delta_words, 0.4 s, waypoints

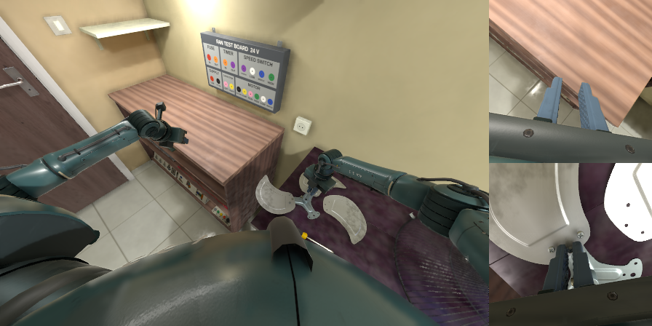R 293 626 385, 0 100 1, 55 1 -84, 8. L -251 438 506, 12 80 59, 98 -1 -20, 23. Base. Head 11 49. Camera 1396, 0 75 66, 100 0 0

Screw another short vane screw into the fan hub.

R down 2 cw 50 close 3 L right 0 B500500500 E500499
